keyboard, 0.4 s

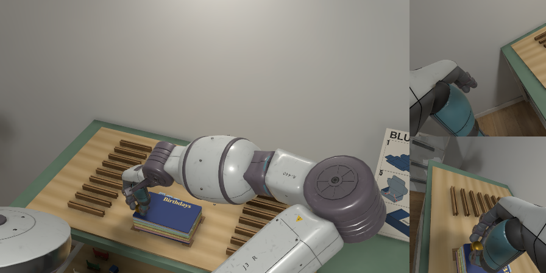R -176 899 861, 0 100 -1, -59 1 81, 13, tips 21 40 153, 35 74 154, 9 74 154. L -709 742 991, 0 100 0, -21 0 -98, 119, tips 21 13 152, 30 -130 154, 6 -130 154. Base. Camera 985, 0 61 80, 100 -1 0

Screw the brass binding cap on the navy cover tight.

R> w1 e28 x13
